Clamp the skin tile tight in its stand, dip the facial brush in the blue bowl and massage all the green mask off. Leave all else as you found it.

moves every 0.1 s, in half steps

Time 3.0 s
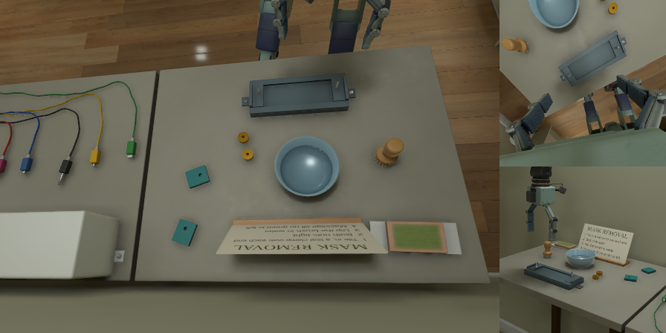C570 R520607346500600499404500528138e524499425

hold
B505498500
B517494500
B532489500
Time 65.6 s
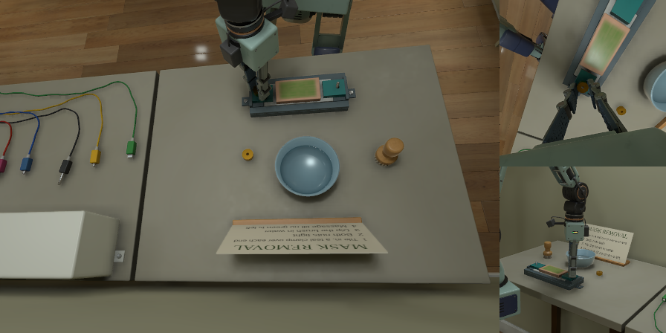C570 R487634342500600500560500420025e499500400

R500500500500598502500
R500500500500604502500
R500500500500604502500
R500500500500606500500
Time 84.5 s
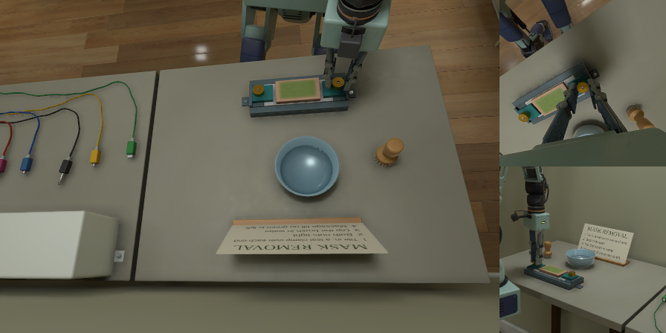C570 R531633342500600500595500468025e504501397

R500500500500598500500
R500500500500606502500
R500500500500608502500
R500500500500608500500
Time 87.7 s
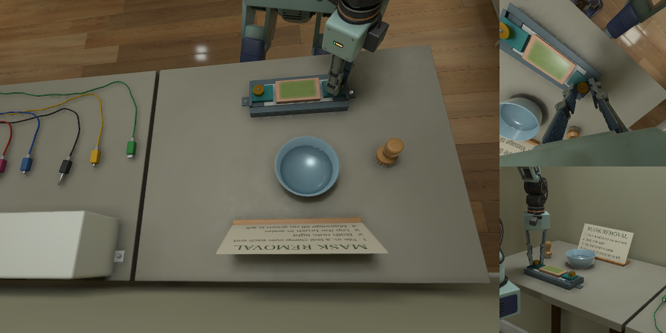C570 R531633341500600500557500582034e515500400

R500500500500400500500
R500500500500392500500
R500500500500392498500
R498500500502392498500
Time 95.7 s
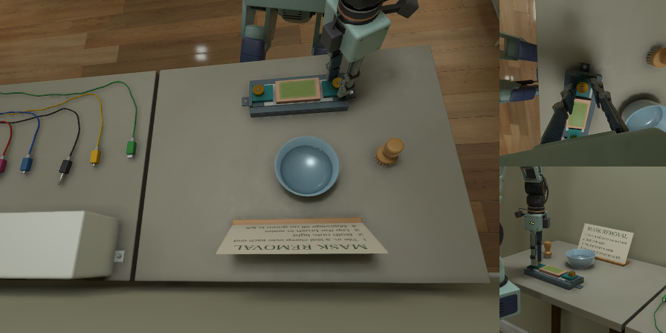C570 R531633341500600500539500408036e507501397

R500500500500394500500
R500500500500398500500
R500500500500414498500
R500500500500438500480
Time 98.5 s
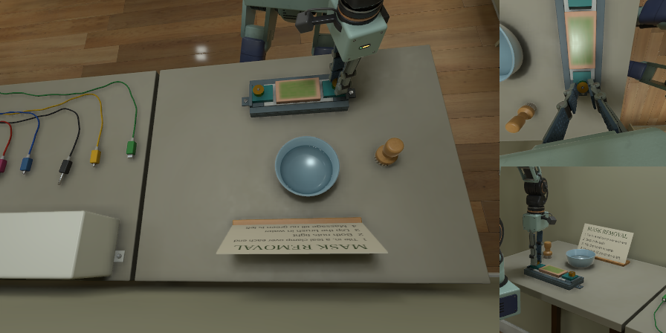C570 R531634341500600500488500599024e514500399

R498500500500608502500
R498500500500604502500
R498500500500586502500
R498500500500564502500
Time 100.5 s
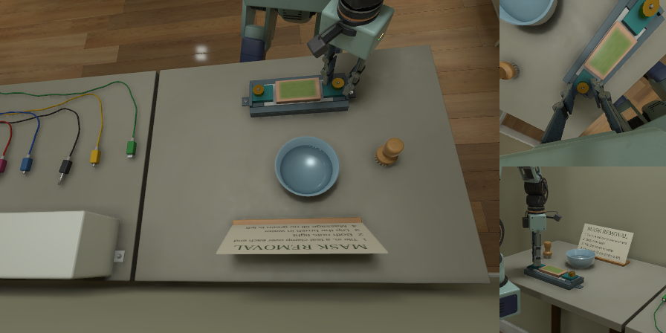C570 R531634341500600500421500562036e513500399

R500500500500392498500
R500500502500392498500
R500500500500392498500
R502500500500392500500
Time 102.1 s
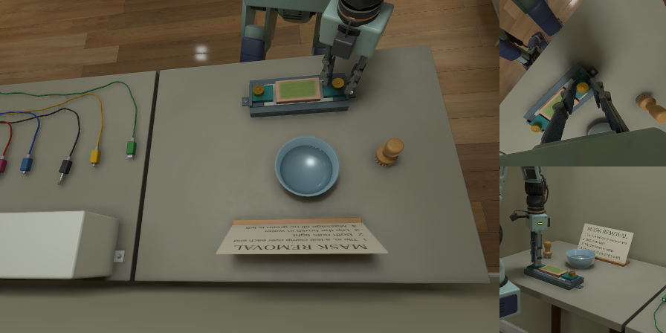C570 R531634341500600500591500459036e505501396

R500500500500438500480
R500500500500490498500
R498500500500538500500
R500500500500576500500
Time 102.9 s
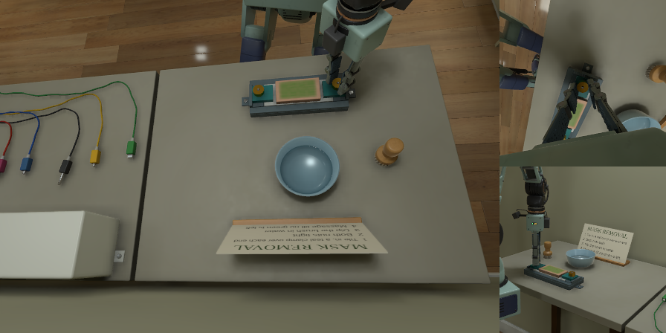C570 R531634341500600500549500413024e507501397

R500500500500606500490
R500500500500606500500
R500500500500606500500
R500500500500606500500
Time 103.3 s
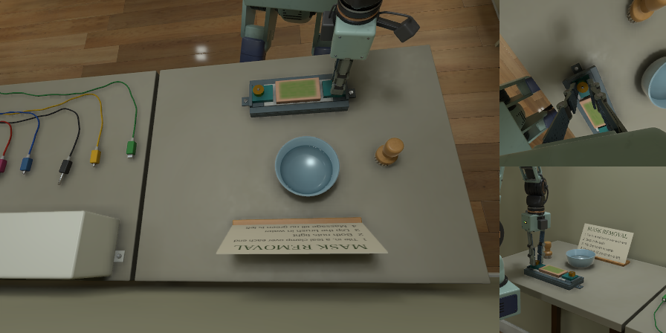C570 R531634342500600500471500404024e509500398

R500500500500608500500
R500500498500606500500
R500500498500608500500
R500500498500608500500
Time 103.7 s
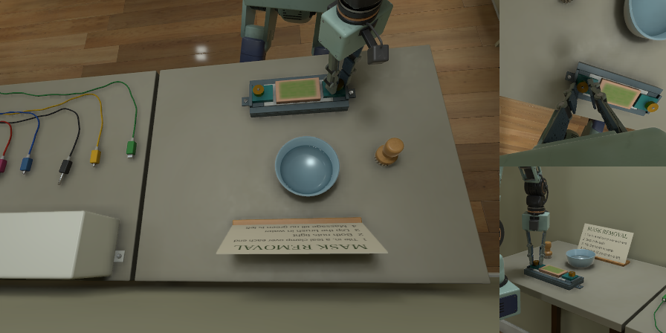C570 R531634342500600500410500456024e511500399

R500500498500606502500
R500500498500606502500
R500500498500606500500
R500500498500606502500
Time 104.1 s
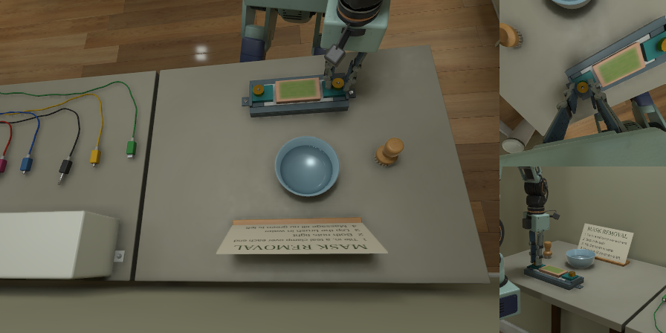C570 R531634342500600500406500534024e512500399

R500500498500606502500
R500500498500608502500
R500500498500604502500
R498500498500586502500
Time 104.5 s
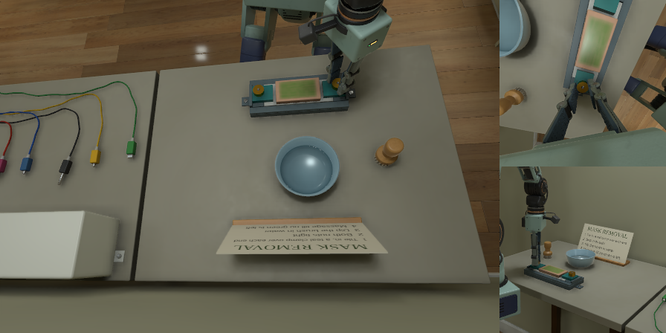C570 R531634342500600500451500587024e514500399

R498500500500568500500
R498500500500556500500
R498500500500552502500
R500500500500552502500
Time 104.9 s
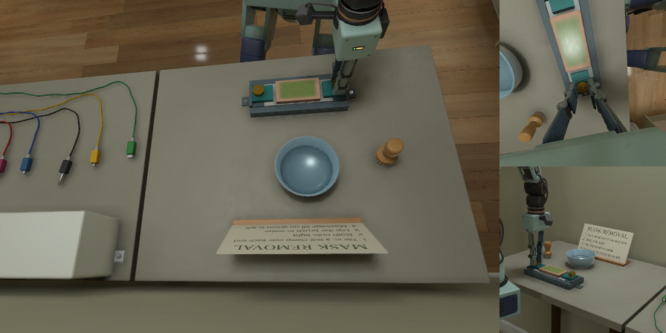C570 R531634341500600500498500600024e515500399

R500500500500550500500
R500500500500548500500
R500500500500546500500
R500500500500534500500
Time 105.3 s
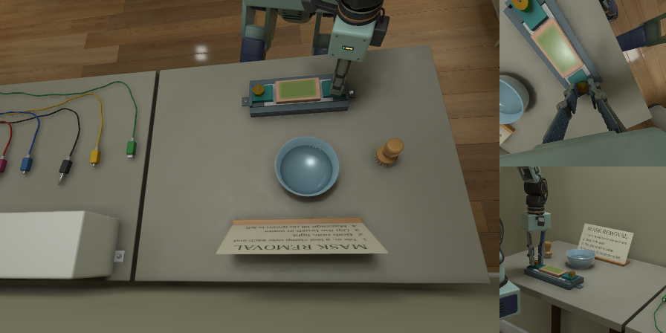C570 R531634341500600500536500593025e515500399

R500500500500520500500
R500500500500510500500
hold
hold
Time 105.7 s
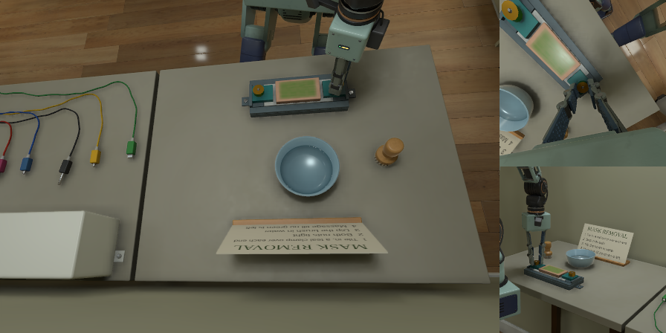C570 R531634341500600500545500589025e516500399

R500500500500520500500
R500500500500540500500
R500500500500546500500
R498500500500546500500
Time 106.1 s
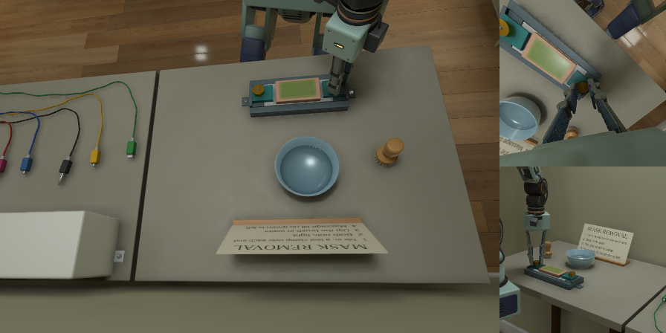C570 R531634341500600500563500578025e516500400

R498500500500536500500
R500500500500522500500
R500500498500510502500
hold
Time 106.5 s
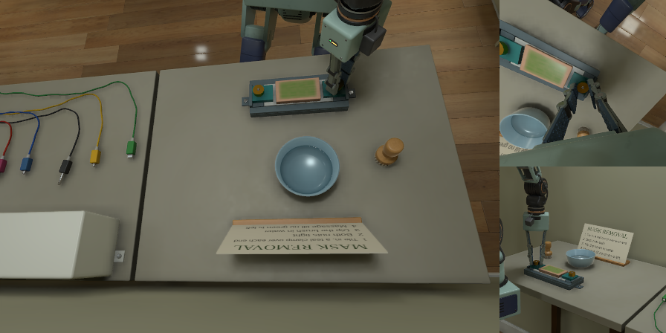C570 R531634342500600500575500566025e516500400

hold
R500500500500502500516
hold
hold
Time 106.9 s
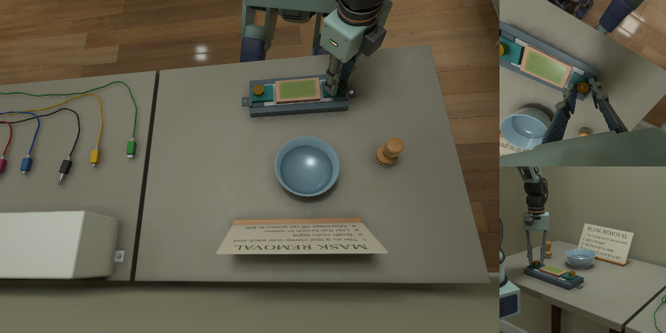C570 R531634341500600500576500565035e516500399

R500500500
hold
hold
R500486500
R502472496500494500500
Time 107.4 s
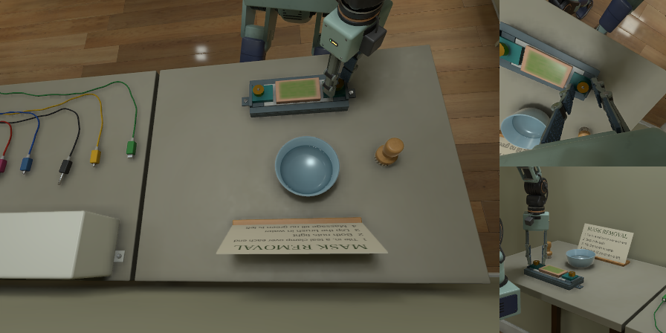C570 R531633341500600500576500565041e516500400

R510464481500470500503
R520466460500442500505
R526472446500422500500
R530478441500410498500
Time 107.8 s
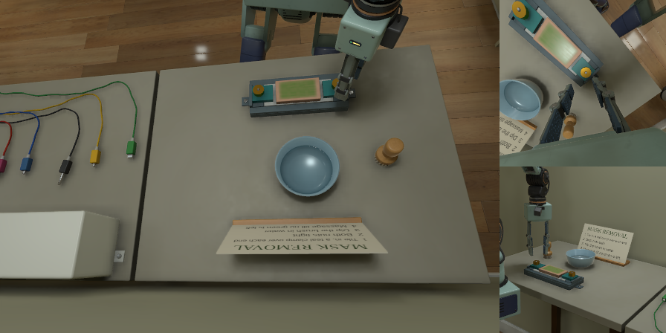C570 R535625334500600500546500589046e516500399

R531482437500406498500
R531482437500406500505
R532482439500406500500
R533482437500404498500
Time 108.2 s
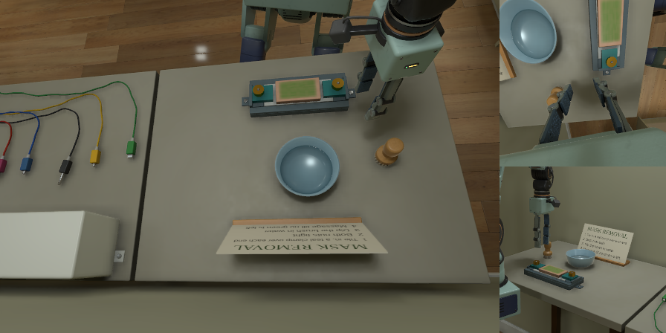C570 R542621320499600500476500597051e518504390

R531482437500406498500
R531482437500406498504
R530482441498410500500
R526486446498420500500
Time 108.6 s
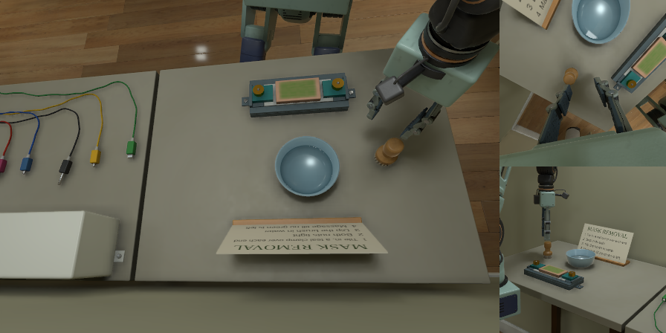C570 R549617307500600500419499559055e519509379

R520500462500440498500
R513516475500462498500
R507520489498480500500
R502518496
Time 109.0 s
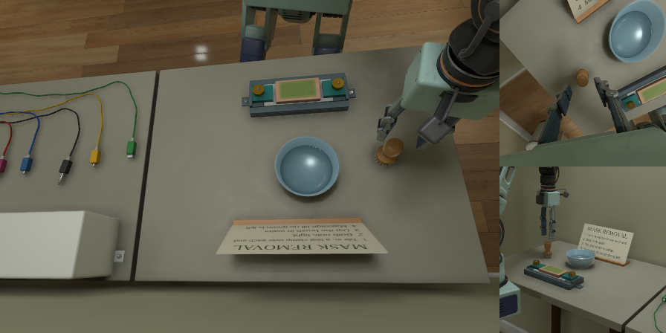C570 R552619301500600500404500529055e519513373

R500512500
hold
R500502502
hold
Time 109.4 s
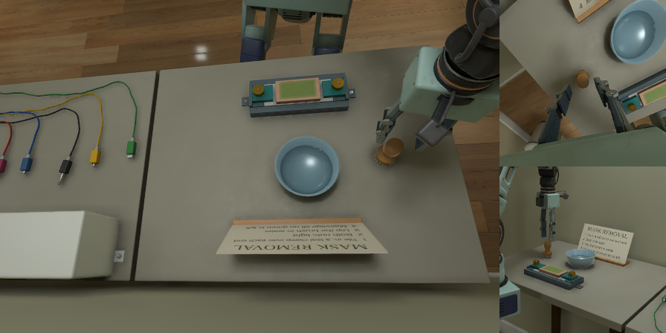C570 R552620301500600500404500529055e519513373

hold
hold
R500512498
R498524498500500500497
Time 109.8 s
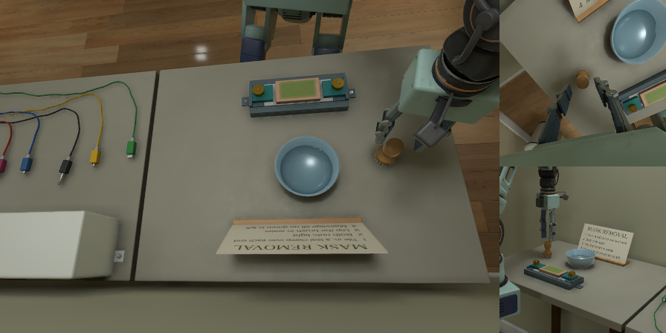C570 R552622301500600500404500529055e519513372

R498532500
R500532500500500500494
R500532500
R500532500
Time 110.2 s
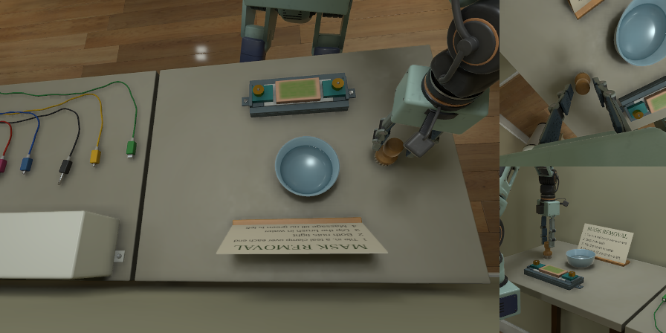C570 R552629301500600500404500529049e520515369

R500520500
R500508500500500500477
R500504500
R500504500
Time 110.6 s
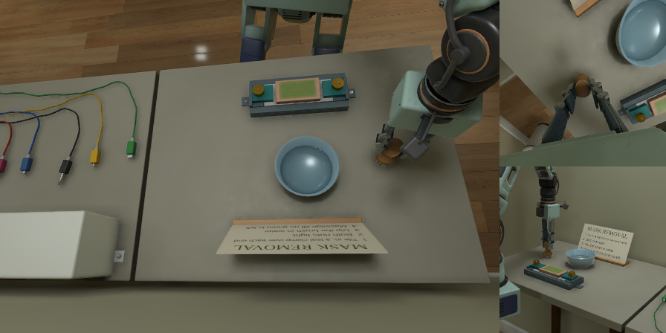C570 R552632300500600500404500529031e520516368

hold
hold
R500486500500500500493
R498466500500500500504
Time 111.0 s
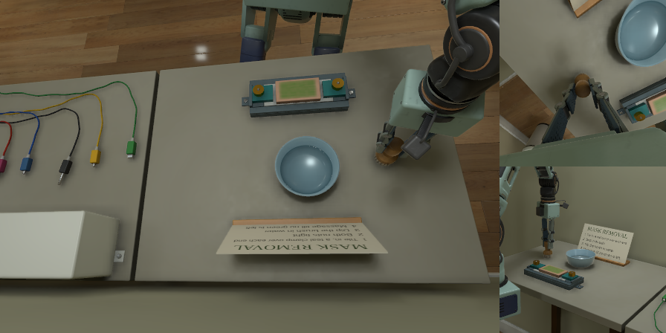C570 R552630301500600500404499529030e520516369

R488436499
R474420495
R443432492
R411458489
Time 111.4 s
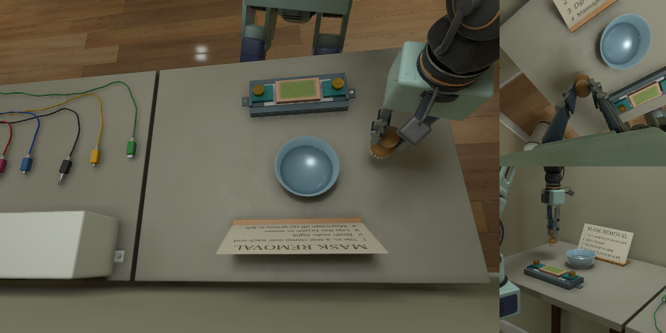C570 R543615299500600500404500529030e516511374

R393480487
R391492487
R395498485500500500500
R403500486
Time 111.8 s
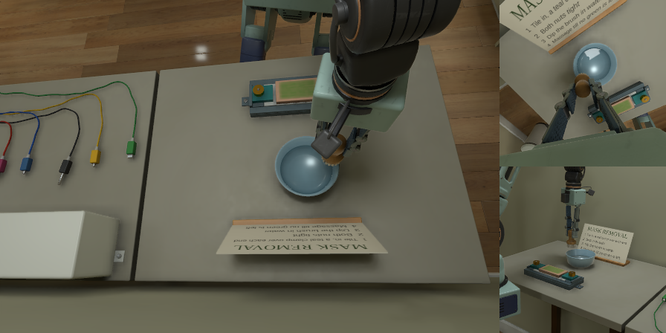C570 R519613296500600500404500529030e508510376

R425504490
R452510495
R478514498
R494512499
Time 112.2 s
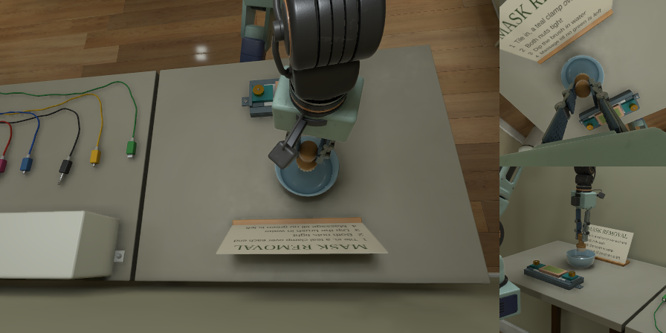C570 R510615295500600500404500529030e504511375

R500506500
hold
hold
R500512500
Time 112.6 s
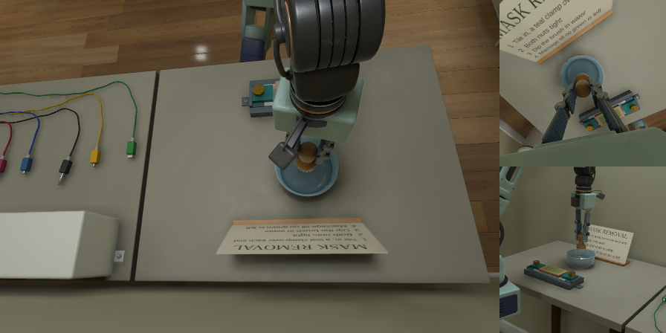C570 R510616295500600500404500529030e504511375

R502528500
R502542500
R502550500
R500540500
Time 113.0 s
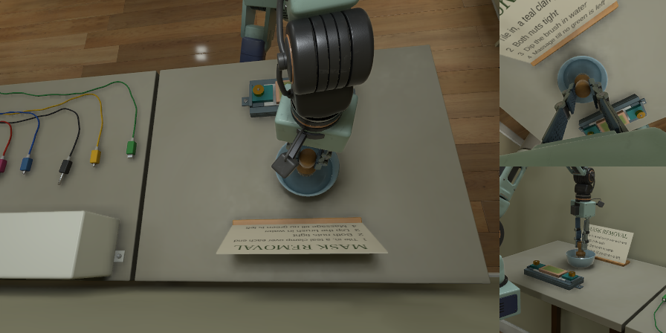C570 R510626295500600500404500529030e504513371

R500524500
hold
R500502500
hold
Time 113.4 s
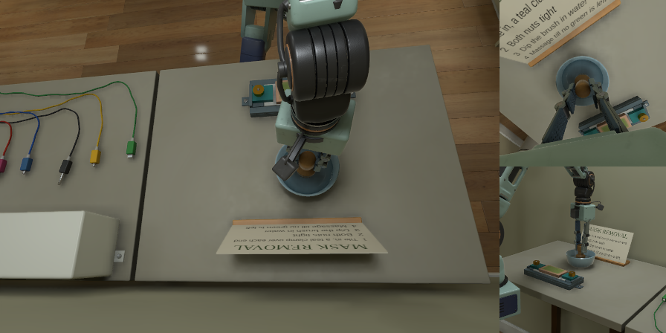C570 R510627295500600500404500529030e504514370

hold
R500488500
R500470502
R499446508
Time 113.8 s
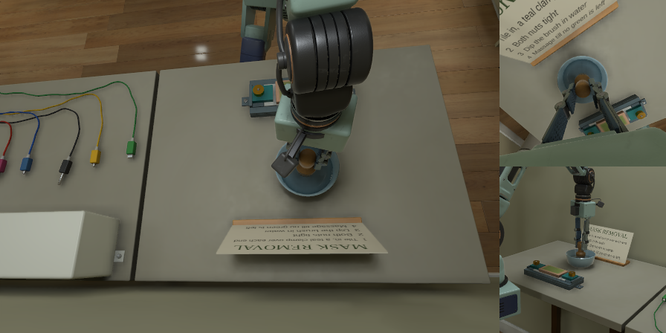C570 R510623295500600500404500529030e504513372

R500430520
R499440548
R498462578
R496486594
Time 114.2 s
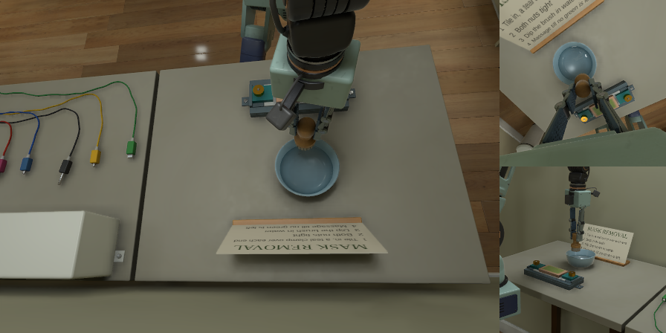C570 R510612308500600499404500529030e505505385

R498498600
R498506600
R498506598
R497510590
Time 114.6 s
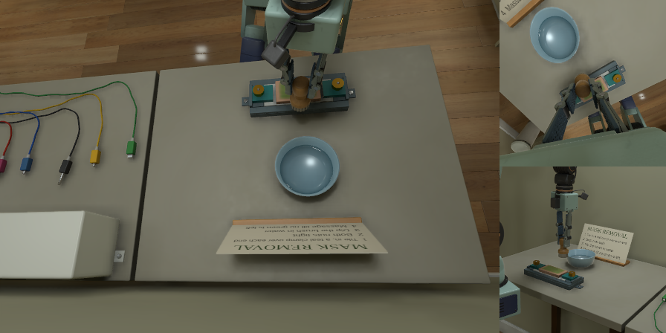C570 R509613327500600499404500529030e507499403

R498514578
R499522548
R500526520
R500522504
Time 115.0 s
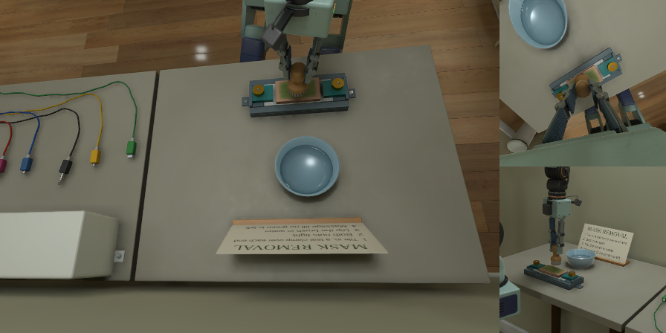C570 R509618338500600500404500529030e508498410

R500512500
hold
hold
R500500500
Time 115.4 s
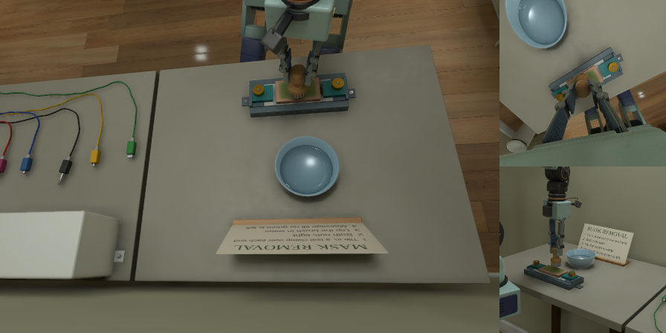C570 R509619338500600500404500529030e507498409

hold
hold
R500508500
R502516498
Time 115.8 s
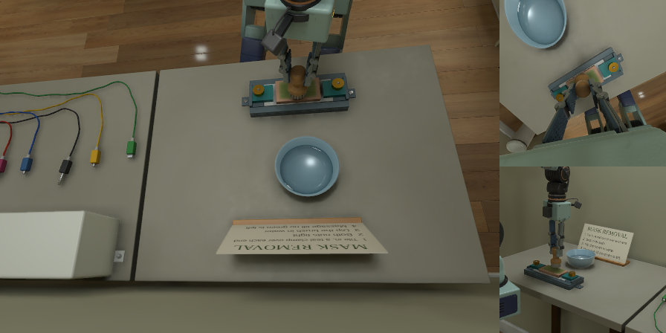C570 R509621338500600500404500529030e507498408

R502516498
R500512500
R500508500
hold
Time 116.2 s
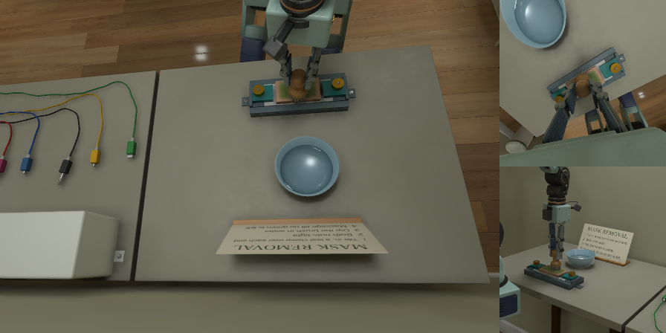C570 R509623338500600500404500529030e507498406

hold
R516502502
R532502503
R541504510
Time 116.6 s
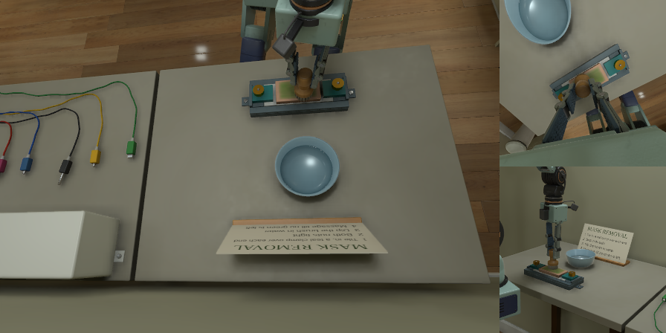C570 R513623339499600500404499529030e508498407

R538504518
R520504524
R495504526
R466504523
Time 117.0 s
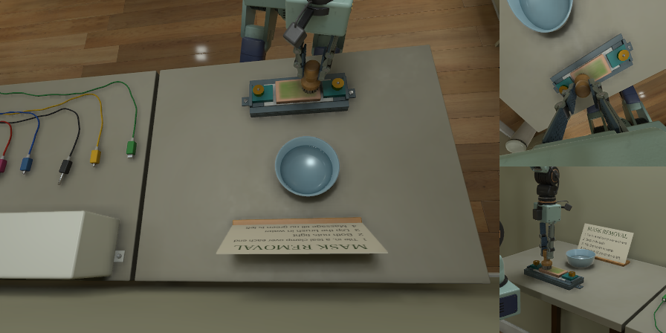C570 R515623343500600499404500529030e509498410

R444504518
R435504505
R438504494
R455504483
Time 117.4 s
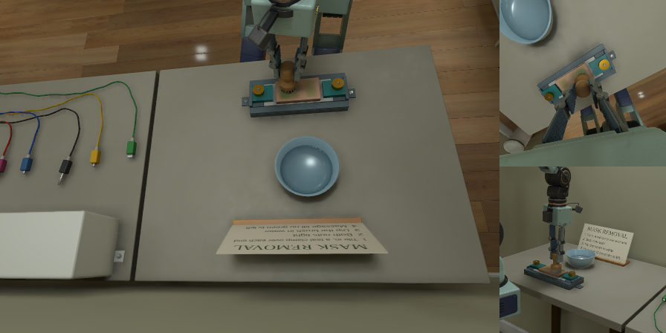C570 R502623343500600500404500529030e507498412

R476504477
R507504475
R532504479
R554504485
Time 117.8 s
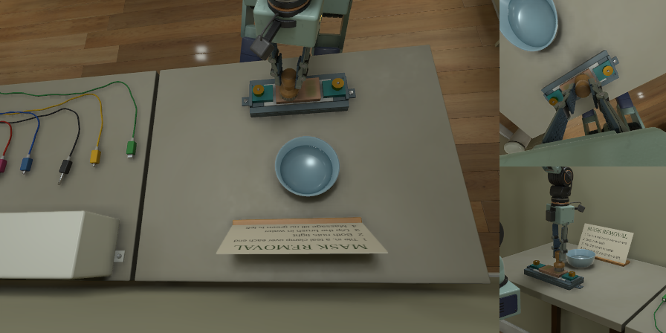C570 R504623339499600500404499529030e507498407

R565504497
R561504508
R551504517
R522504524
